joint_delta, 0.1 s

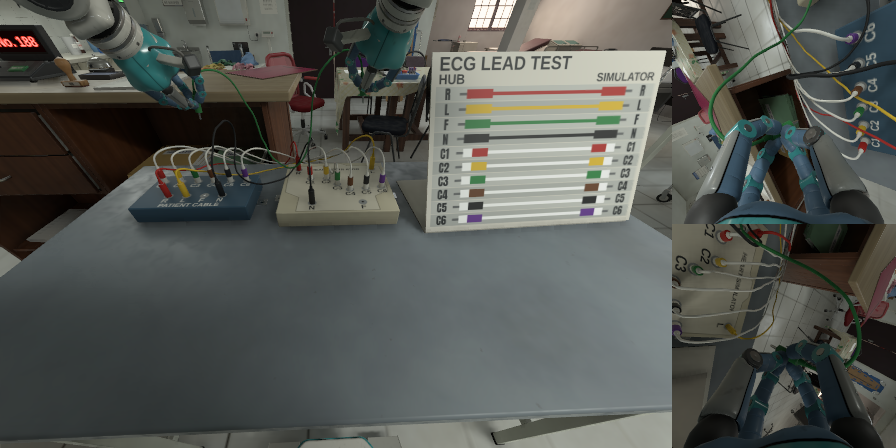R joints 93 36 -95 82 59 -47 105, 644 -79 1065, 65 16 -74, 73 -41 55, 2, tips 0 -3 120, 13 0 121, 0 12 121, -5 0 122. L joints 79 57 -87 89 54 -43 94, 647 252 1039, 67 -11 -73, -69 -45 -57, 3, tips 0 4 122, 13 0 122, 0 -12 121, -4 0 121. Torso joints 545. Base. Head -2 41. Camera 161 -3 1147, 75 -3 -66, -4 -100 0

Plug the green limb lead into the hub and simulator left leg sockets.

R424515505611287457724498t500521483i467500472m500468472r534500467 L435538504618301485725497t500479484i473500480m500526481r526500478 T505 B500500500 E500500
